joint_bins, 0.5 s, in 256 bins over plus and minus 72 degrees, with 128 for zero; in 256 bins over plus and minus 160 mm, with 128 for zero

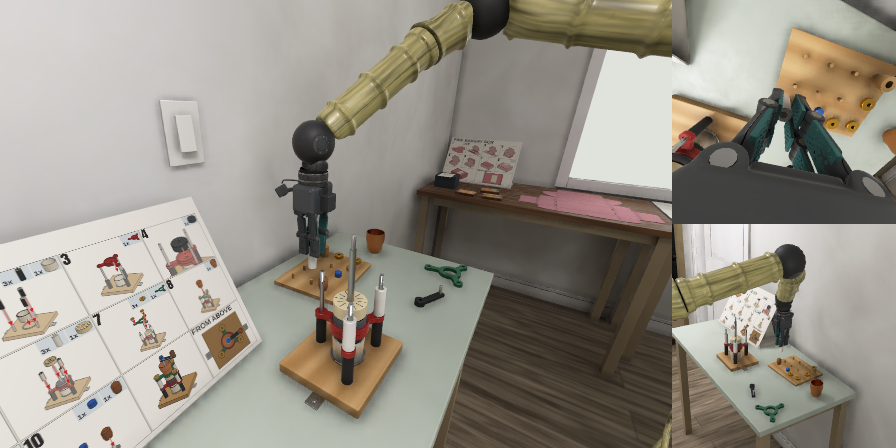R joints 111 41 35 85 -66 -52 56, 821 -395 127, 1 0 -100, -47 -88 0, 14. Torso joints 751. Base. Camera 769 244 423, 0 -94 -35, -100 -1 3

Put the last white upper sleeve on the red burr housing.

141 119 130 143 131 125 151 18 127 128 128 128
